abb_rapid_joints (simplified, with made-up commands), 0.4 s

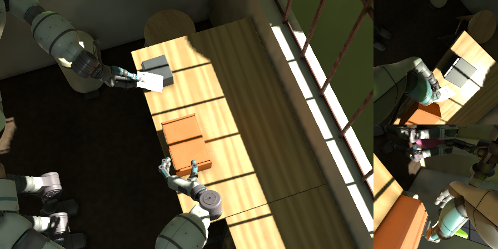R joints 98 50 -89 83 -28 73 6, 707 -122 907, 27 86 -43, -95 30 -1, 79, tips 22 9 154, 30 108 155, 6 108 154. L joints 99 75 -91 135 -135 59 52, 631 280 934, 90 -28 -33, 30 -15 94, 0, tips 21 -48 153, 29 -64 154, 6 -65 154. Torso joints 445. Base. Camera 618 -683 2644, 9 38 -92, 96 -29 -3
T_ROB_R: MoveAbsJ [97.8,49.7,-88.6,83.4,-28.5,73.5,6.4], v10, fine, tool0;
T_ROB_R: g_MoveTo 79.0;
T_ROB_R: Set_thumb [22.1,8.6,153.8];
T_ROB_R: Set_index [29.7,108.1,154.8];
T_ROB_R: Set_middle [5.7,107.8,154.2];
T_ROB_L: MoveAbsJ [98.6,75.5,-90.8,134.9,-134.6,59.2,51.6], v10, fine, tool0;
T_ROB_L: g_MoveTo 0.0;
T_ROB_L: Set_thumb [21.5,-48.2,152.5];
T_ROB_L: Set_index [29.1,-64.0,154.1];
T_ROB_L: Set_middle [6.3,-64.6,154.1];
Set_torso [445.1];
Set_base [0.0,0.0,0.0];

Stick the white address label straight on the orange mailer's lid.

T_ROB_R: MoveAbsJ [97.9,49.7,-88.6,83.5,-28.5,73.5,6.5], v10, fine, tool0;
T_ROB_R: g_MoveTo 78.8;
T_ROB_R: Set_thumb [21.9,8.3,153.8];
T_ROB_R: Set_index [29.7,107.6,154.8];
T_ROB_R: Set_middle [5.8,107.1,154.2];
T_ROB_L: MoveAbsJ [105.6,69.7,-92.2,129.2,-119.7,57.9,29.6], v200, fine, tool0;
T_ROB_L: Set_thumb [22.5,-59.4,149.0];
T_ROB_L: Set_index [29.5,-56.6,151.3];
T_ROB_L: Set_middle [6.5,-61.2,152.4];
Set_base [-0.1,-0.1,0.0];
